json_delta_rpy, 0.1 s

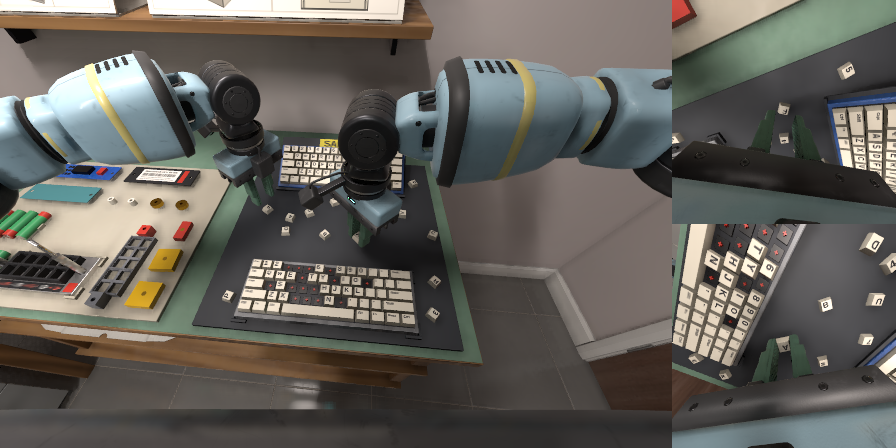R 480 -42 62, -1 -1 -100, 79 62 -1, 17. L 588 156 59, 1 0 -100, 79 -62 1, 25. Base. Head 0 51. Camera 213 0 429, 62 0 -78, 0 -100 0

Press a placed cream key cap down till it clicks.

{"right": {"position": {"x": -13.1, "y": 24.0, "z": -0.1}, "rotation": {"roll": 0.3, "pitch": 0.1, "yaw": 7.4}, "grip": 0.12}}
